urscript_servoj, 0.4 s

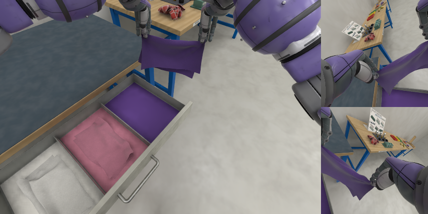R joints 99 20 -51 79 38 -88 41, 667 -89 1005, 0 0 -100, 100 0 0, 0, tips 16 43 123, 22 53 126, 3 50 125, -12 47 122. L joints 119 31 -86 78 64 -68 47, 673 114 1006, 0 0 -100, -100 7 0, 0, tips 18 -44 122, 22 -58 125, 4 -54 123, -13 -52 122. Torso joints 408. Base. Head 6 54. Camera 167 7 1278, 58 6 -81, 10 -99 0
servoj([1.7222, 0.3503, -0.8985, 1.3740, 0.6563, -1.5355, 0.7143]) # right
rq_move(255) # right
set_thumb([0.016, 0.043, 0.123]) # right
set_index([0.022, 0.053, 0.126]) # right
set_middle([0.003, 0.050, 0.125]) # right
set_ring([-0.012, 0.047, 0.122]) # right
servoj([2.0767, 0.5349, -1.4975, 1.3551, 1.1124, -1.1895, 0.8200]) # left
rq_move(255) # left
set_thumb([0.018, -0.044, 0.122]) # left
set_index([0.022, -0.058, 0.125]) # left
set_middle([0.004, -0.054, 0.123]) # left
set_ring([-0.013, -0.052, 0.122]) # left
set_torso([0.408])
set_base([0.000, 0.000, 0.0000])
set_head([0.1008, 0.9493])

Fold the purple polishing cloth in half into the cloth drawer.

servoj([1.6829, 0.3262, -0.9210, 1.5098, 0.5748, -1.6657, 0.9090]) # right
set_thumb([0.018, 0.063, 0.114]) # right
set_index([0.019, 0.035, 0.119]) # right
set_middle([0.004, 0.043, 0.121]) # right
servoj([2.0526, 0.6175, -1.4778, 1.4055, 1.1612, -1.1367, 0.6811]) # left
set_thumb([0.018, -0.061, 0.114]) # left
set_index([0.020, -0.044, 0.119]) # left
set_middle([0.005, -0.050, 0.122]) # left
set_base([0.000, 0.000, 0.0001])
